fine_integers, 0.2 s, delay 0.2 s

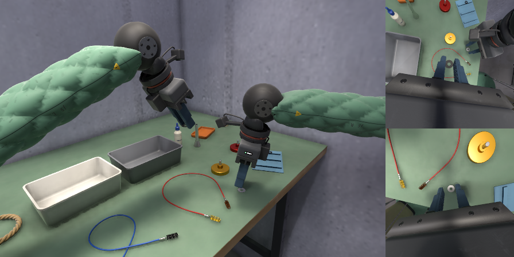R 688 5 36, 8 18 -98, 91 -40 0, 28. L 720 138 193, 29 -42 -86, -82 -57 0, 19. Camera 172 168 387, 93 -8 -36, -10 -99 -4
68771,496,3642,-25292,-16484,-2535,2800,72007,13766,19260,24928,-12986,6894,1940

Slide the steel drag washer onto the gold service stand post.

68932,726,1717,-26316,-17147,62,2800,72009,13792,19254,24924,-12982,6904,1700
